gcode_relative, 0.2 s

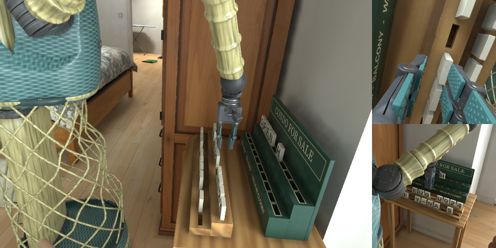R 676 -288 151, 0 0 -100, -98 18 0, 30. Base. Camera 406 -1099 581, 13 91 -40, 99 -12 6

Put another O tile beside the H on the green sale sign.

G91 G1 X-14.7 Y3.4 Z-10.5
